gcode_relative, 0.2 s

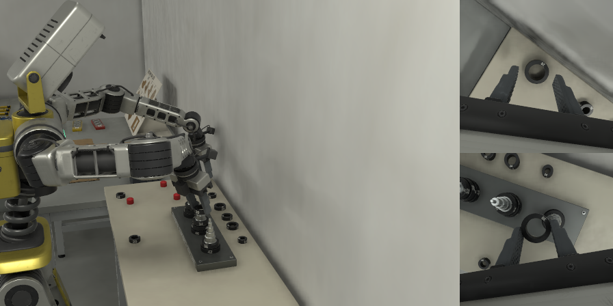R 449 -135 143, 32 17 -93, 47 -88 0, 43. L 604 350 44, 23 8 -97, 34 -94 0, 54. Base. Camera 51 -1527 813, 31 89 -33, 94 -33 0

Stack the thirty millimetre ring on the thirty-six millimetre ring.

T1 G91 G1 X10.1 Y-22.2 Z1.1 A0.1 B0.1 C-1.5 S32.5
